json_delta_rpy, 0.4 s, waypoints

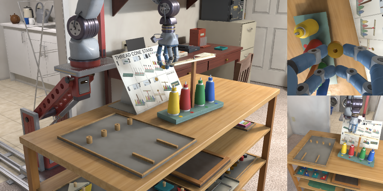R 695 72 232, 0 0 -100, -96 27 0, 18, tips 18 -16 147, 18 18 147, -18 6 143, -18 -6 143. Base. Camera 1521 -1093 564, -61 73 -32, 77 64 0

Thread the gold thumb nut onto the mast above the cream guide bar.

{"arm": {"position": {"x": 50.2, "y": 73.7, "z": 56.7}, "rotation": {"roll": 0.3, "pitch": 0.4, "yaw": 10.8}, "grip": 0.03, "thumb": {"thumb_x": 0.1, "thumb_y": 12.2, "thumb_z": -4.9}, "index": {"index_x": 0.0, "index_y": -18.9, "index_z": -7.0}, "middle": {"middle_x": 0.0, "middle_y": -6.9, "middle_z": -2.9}, "ring": {"ring_x": 0.0, "ring_y": 5.8, "ring_z": -2.9}}, "base": {"forward": 0.1, "left": 0.0, "turn_left": 0.0}}
